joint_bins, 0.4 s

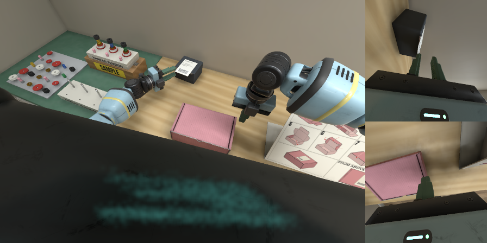R joints 85 29 -83 99 76 -92 74, 448 -108 152, 0 0 -100, -8 -100 0, 0. L joints 44 20 -20 51 128 -36 -15, 674 227 101, 79 -61 -4, 3 -3 100, 26. Torso joints 501. Base. Head 16 58. Camera 102 19 611, 51 14 -85, 27 -96 0

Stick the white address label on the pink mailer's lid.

128 128 128 128 128 128 128 3 150 103 142 71 133 110 91 60 128 128 128 128 128 128
